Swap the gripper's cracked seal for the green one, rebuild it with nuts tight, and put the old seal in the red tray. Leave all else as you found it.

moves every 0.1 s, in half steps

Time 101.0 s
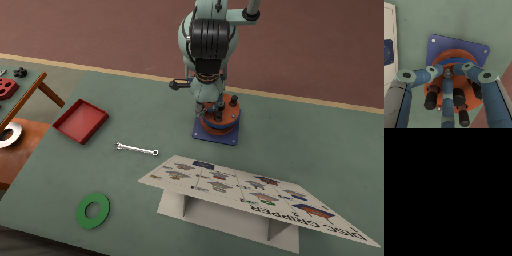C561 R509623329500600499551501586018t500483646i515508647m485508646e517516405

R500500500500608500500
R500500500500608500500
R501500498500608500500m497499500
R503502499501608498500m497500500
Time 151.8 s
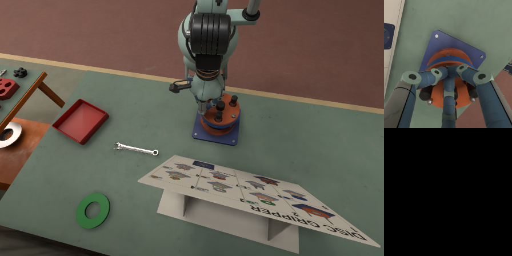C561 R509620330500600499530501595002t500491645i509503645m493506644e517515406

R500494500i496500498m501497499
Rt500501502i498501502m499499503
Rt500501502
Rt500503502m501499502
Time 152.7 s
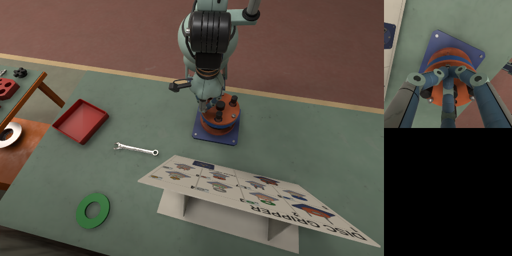C561 R509619330500600499530501595000t500493647i507504648m494504647e517515407

R500474500t500495499i504502499m496502499
R500470500t500490499i508505499m492504499
R500474500t500490500m492504500
R500486500
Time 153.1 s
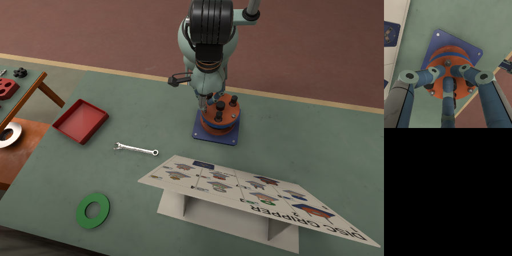C561 R509614330500600498530501595010t500487646i511506646m489506646e517514409

hold
hold
hold
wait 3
R500502500502542501500
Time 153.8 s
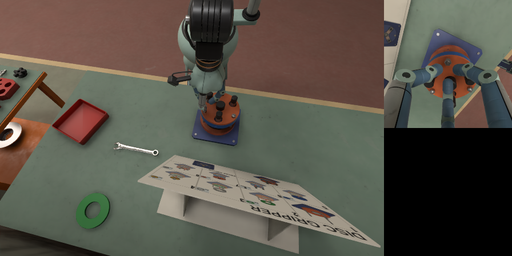C561 R509613330500600499530501595019t500482647i515509646m485508646e517513409

R500504500502584501500
R500506500500598500500
R500506500500600500500
R500504500500600500500
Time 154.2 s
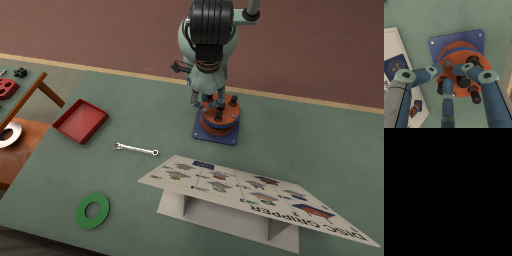C561 R509614330500600499584500555019t500482647i515509646m485508646e517514408

R500506500500600500500
R500506500500600500500
R500506500500602500500
R500504500500600500500
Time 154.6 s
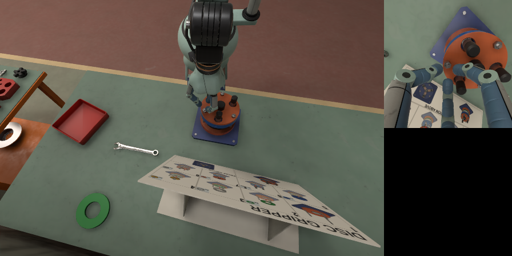C561 R509615330500600499598500482019t500482647i515509646m485508646e517514408

R500506500502600501500
R500506500502600501500
R500506500500600500500
R500506500500600500500
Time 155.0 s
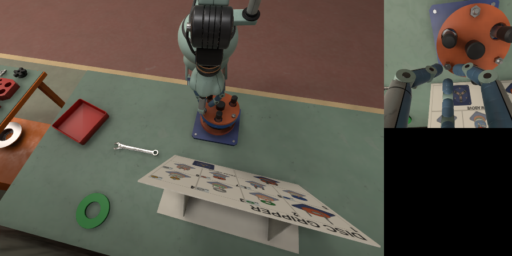C561 R509617330500600499559499419019t500482647i515509646m485508646e517515407

R500506500500600500500
R500504500500600500500
R500506500500598500500
R498512499500588500500
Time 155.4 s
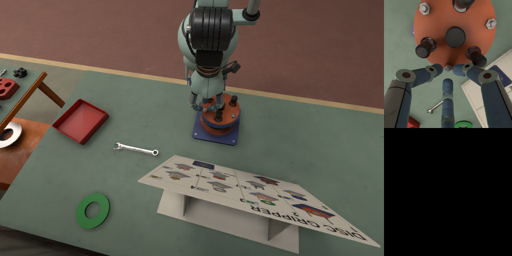C561 R509617330500600499498499400019t500482647i515509646m485508646e517515407

R500518500500570500500
R500524500500542500500
R500528500t500505500i496497500m504498500
R500518500
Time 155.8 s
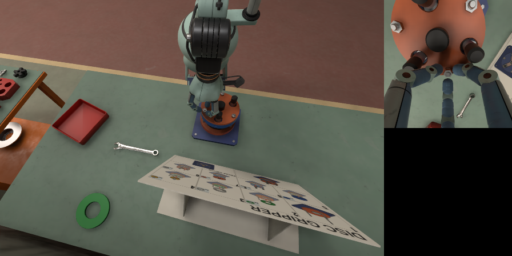C561 R509623330500600499456499410018t500483647i514508647m485508646e517516405

Rt500505500i496497500m504498500
Rt500505500i496498500m504498500
Rt500505500i499500500m500500499
Rt500503499i496498498m504498498
Rt500505496i492495495m509495495
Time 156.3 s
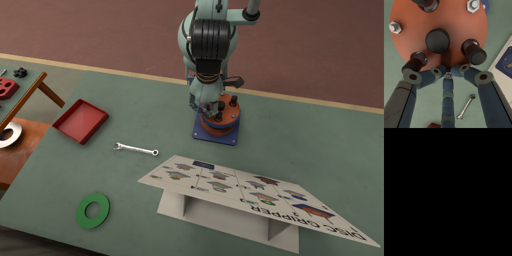C561 R509623330500600499456499410010t500488647i511507647m488507647e517516405

Rt500506495i489493493m511493494
Ri490494494
Ri491495495m509495495
Rt500507497
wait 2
R500500500500454500500
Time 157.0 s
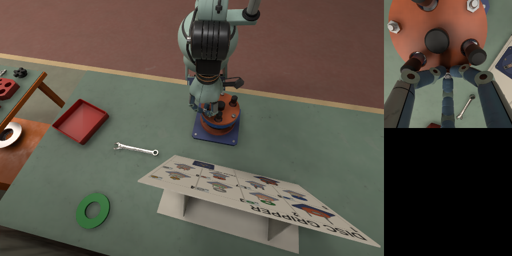C561 R509623330500600499460499408008t500488646i510506646m489506646e517516405

R500500500500410500500
R500500500500392500500
R500500500500390500500i493492495m511498495
R500500500500390500500i495490495m512500495
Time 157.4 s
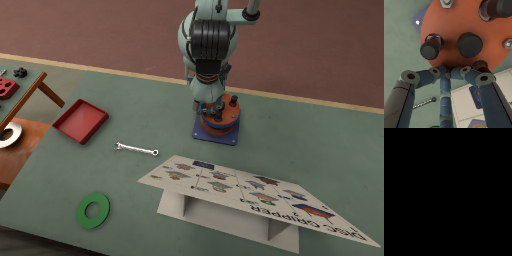C561 R509623330500600499538499408010t500488646i508510646m487502646e517516405

R500500500500392500500t500506497i497488496m511503496
R500498500500390500500t500506497i496487495m513504496
R500498500500388500500t500507497i493490495m511500495
R500498500500390500500
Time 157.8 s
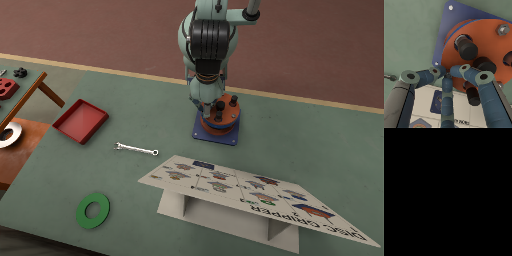C561 R509623330500600499594500466010t500488646i511505646m487506646e517516405

R500500500500392500500m512499495
R503500499500392500500i491496496
R502498501500390500500i491497496m510495495
R500498500500388500500
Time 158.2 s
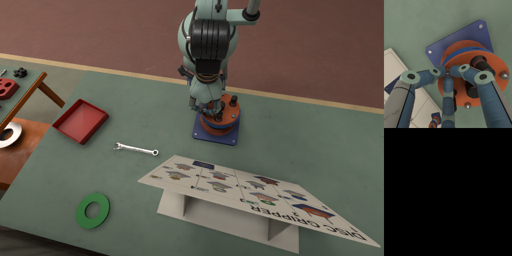C561 R509623330500600499589500545009t500488647i510507646m488506646e517516405

R500500500500390500500
R502500501500390500500i493491495m512498495
R502498501500398500500
R500498500498438499500
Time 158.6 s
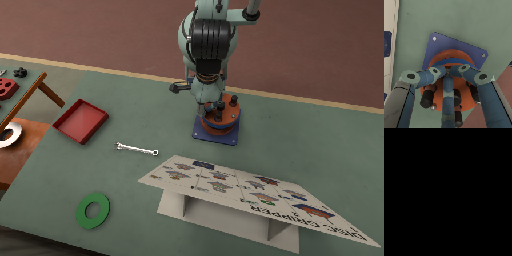C561 R509623330500600499534501594009t500487647i511506646m490506646e517516405

R500500500498476499500
R500500500500496500500
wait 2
Rt500506497i494494496m507498497
Rt500502499i498498499m502499499
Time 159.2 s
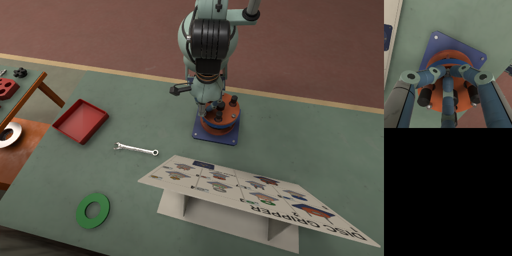C561 R509623330500600499530501595010t500487647i511507647m489506646e517516405

Rt500499500i501500500m499501500
Rt500497500i503501500m497502500
Rt500496500i504502500m497502500
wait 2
Rm499501500
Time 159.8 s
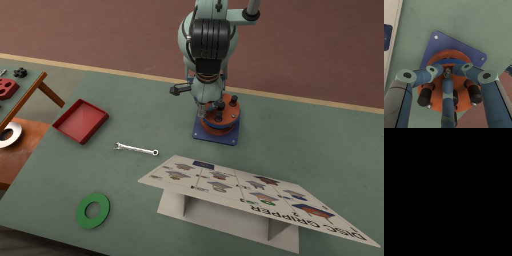C561 R509623330500600499530501595018t500483647i514509647m486508646e517516405

R500500500500508500500
R500500500500544500500
R500500500500582500500
R500500500500600500500
